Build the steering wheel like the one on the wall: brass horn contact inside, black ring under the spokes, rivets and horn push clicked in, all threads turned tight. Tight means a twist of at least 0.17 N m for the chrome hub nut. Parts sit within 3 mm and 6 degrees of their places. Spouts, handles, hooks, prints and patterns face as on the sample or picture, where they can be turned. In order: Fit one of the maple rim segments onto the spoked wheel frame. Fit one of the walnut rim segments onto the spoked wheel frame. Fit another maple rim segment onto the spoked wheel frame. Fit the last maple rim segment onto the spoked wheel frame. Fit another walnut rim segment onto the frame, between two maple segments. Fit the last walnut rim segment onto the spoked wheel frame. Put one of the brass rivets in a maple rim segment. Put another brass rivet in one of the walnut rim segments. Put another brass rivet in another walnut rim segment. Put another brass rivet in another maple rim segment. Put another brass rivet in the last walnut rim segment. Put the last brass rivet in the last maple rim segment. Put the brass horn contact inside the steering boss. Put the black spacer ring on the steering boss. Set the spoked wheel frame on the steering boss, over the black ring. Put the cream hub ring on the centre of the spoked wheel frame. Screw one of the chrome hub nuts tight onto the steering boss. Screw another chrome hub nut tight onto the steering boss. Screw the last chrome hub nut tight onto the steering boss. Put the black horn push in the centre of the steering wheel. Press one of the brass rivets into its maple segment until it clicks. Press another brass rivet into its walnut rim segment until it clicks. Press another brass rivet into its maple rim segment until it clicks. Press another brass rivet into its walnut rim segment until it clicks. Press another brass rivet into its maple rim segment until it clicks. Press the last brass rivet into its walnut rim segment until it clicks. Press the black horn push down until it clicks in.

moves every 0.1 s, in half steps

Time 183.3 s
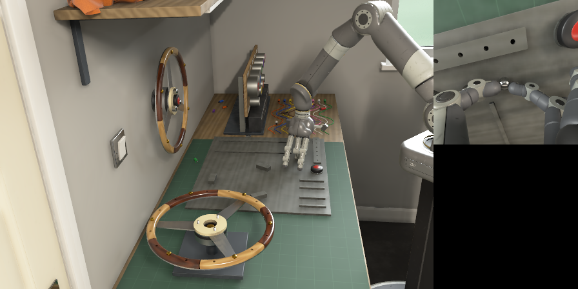C525 R572714669498600497456497410012t500479658i530612667m500515660r470613666e619571625

R500496500i500492505m500492496r500492505
R500480500i500492505r500492505
R500458500i500492505r500492505
R501434498r500492504
R501422498r500493503
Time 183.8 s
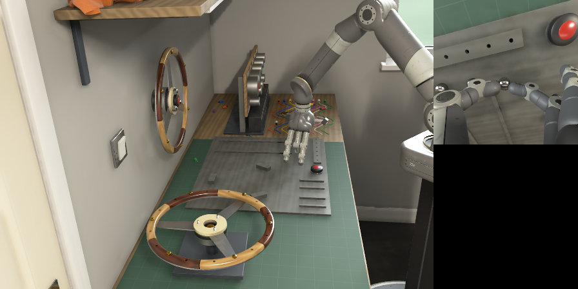C525 R572706669498600497456497410012t500479658i530601674m500515660r470601674e622566622

R502432501
R502452501r500496502
R499474502
hold
hold
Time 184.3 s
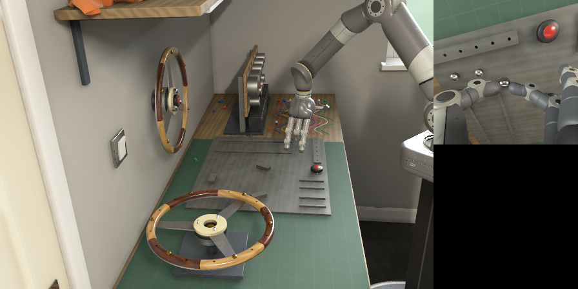C525 R572694669498600497456497410012t500479658i530599675m500515660r470595676e625560618

hold
hold
hold
B505500500
B512500500
B512500500
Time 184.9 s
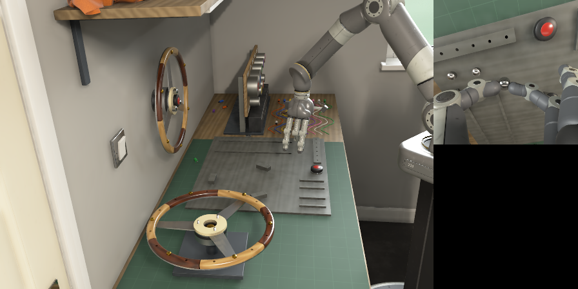C525 R570694668498600497456497410012t500479658i530599675m500515660r470594677e624560616

hold
hold
hold
hold
hold
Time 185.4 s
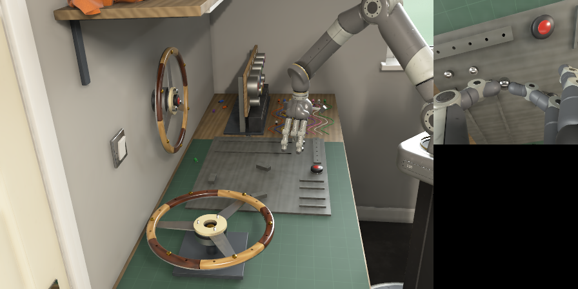C525 R569694667498600497456497410012t500479658i530599675m500515660r470594677e622560616

hold
hold
hold
R499482497
R494464490500496500500
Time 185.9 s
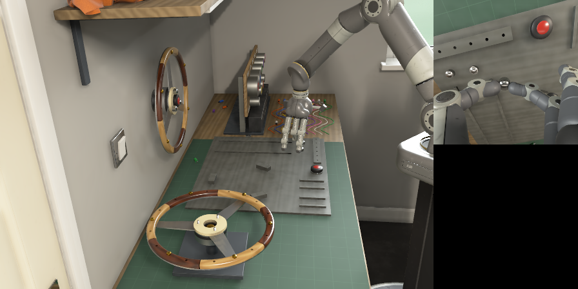C525 R569692667498600497456497410012t500479658i530599675m500515660r470594677e623560615

R477458465500488500500
R457460436500480500500
R443466415500474500500
R436474406501472498500
R435482403501470498500
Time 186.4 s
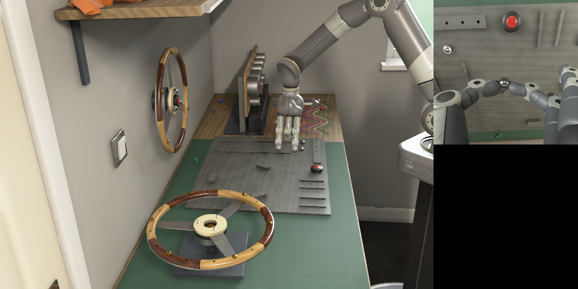C525 R555683646499600498477497403012t500479658i530599675m500514660r470594677e622554605

R434484402500470500500
R434486400498470499500
R434488400498468499500
R432492401499468502500
R432494401499470502500
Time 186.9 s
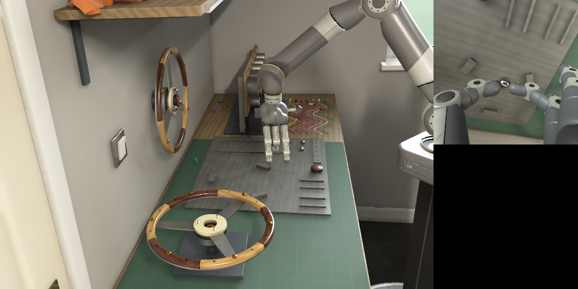C525 R537680619500600497507497400012t500479658i530599675m500514660r470594677e615553596

R433494399498470499500
R434494402500468500500
R433494399499468502500
R434494400499470502500
R434496400500470500500
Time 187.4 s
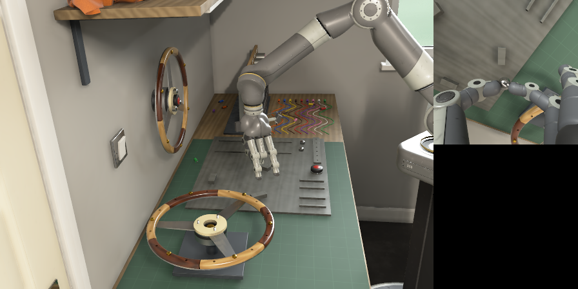C525 R518678591501600497537497407012t500479658i530599675m500514660r470594677e604558589

R434498402500468500500
R433498399499468502500
R434498400499470502500
R434498400500470500500
R433498399500468500500
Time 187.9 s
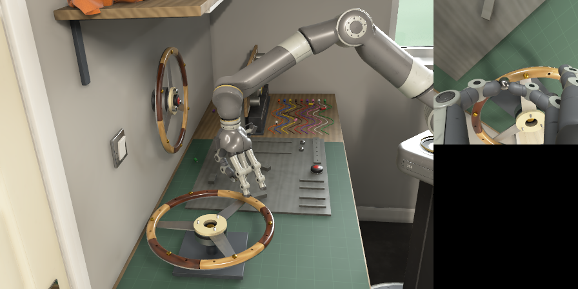C525 R499677563502600497563496422012t500479658i530599675m500514660r470594677e589568580

R433500399499470502500
R434500402501470503500
R434500402501468503500
R435500403499470502500
R444504418499476502500
